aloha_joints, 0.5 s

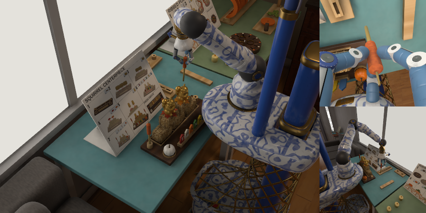R joints -49 47 -78 122 49 57 78, 417 -90 197, -5 -10 -99, -68 -72 10, 13, tips 0 -14 145, 13 7 145, -12 7 146. Torso joints 564. Base. Camera -292 1207 1320, 40 -60 -70, -84 -55 -1
[-0.861, 0.815, -1.355, 2.133, 0.854, 0.994, 1.363, 0.09, 0.000, -0.014, 0.145, 0.013, 0.007, 0.145, -0.012, 0.007, 0.146, 0.564, 0.000, 0.000, 0.000]

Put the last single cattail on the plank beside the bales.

[-1.163, 0.862, -1.535, 2.406, 0.902, 1.012, 1.655, 0.00, 0.000, -0.004, 0.141, 0.001, 0.000, 0.139, 0.001, 0.000, 0.138, 0.564, 0.000, 0.000, 0.000]
